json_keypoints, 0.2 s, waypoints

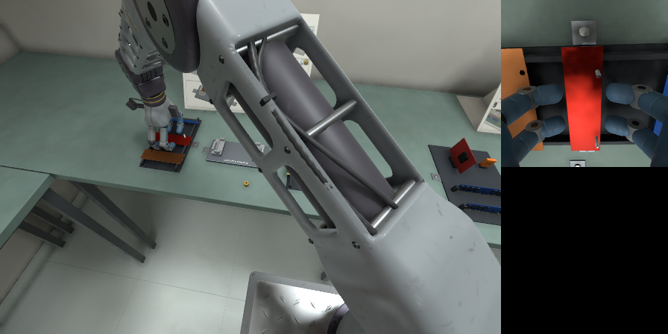R 713 533 13, -1 0 -100, 100 0 -1, 40, tips 18 -28 130, 18 28 130, -18 28 130, -18 -28 131. Camera 272 203 546, 58 10 -81, 17 -98 0
{"arm": {"points": [713.6, 533.0, 133.4, 682.7, 533.1, 13.6, 742.6, 533.1, 13.1], "thumb": [18.4, -27.7, 130.3], "index": [18.4, 28.2, 130.5], "middle": [-18.4, 28.2, 130.5], "ring": [-18.4, -28.3, 130.8]}}

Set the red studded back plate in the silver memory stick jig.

{"arm": {"points": [713.9, 533.5, 132.4, 682.8, 533.6, 12.6, 743.2, 533.6, 12.1], "thumb": [18.4, -27.6, 130.3], "index": [18.4, 28.4, 130.6], "middle": [-18.4, 28.4, 130.6], "ring": [-18.4, -28.5, 130.6]}}
